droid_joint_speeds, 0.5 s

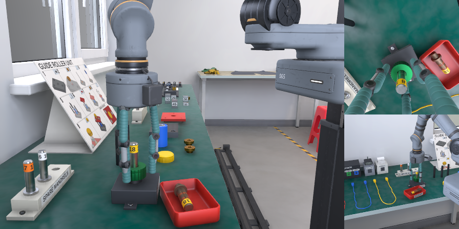R joints 0 -13 44 118 -7 22 -83, 541 70 838, 0 -1 -100, -100 -3 0, 59. Torso joints 781. Base. Camera 589 671 1082, -20 -96 -21, -98 21 0

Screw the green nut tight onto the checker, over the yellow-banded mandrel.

[0.08, -0.11, 0.01, -0.02, 0.00, 0.02, -0.62, 0.71, 0.000, 0.000, 0.000, 0.000]
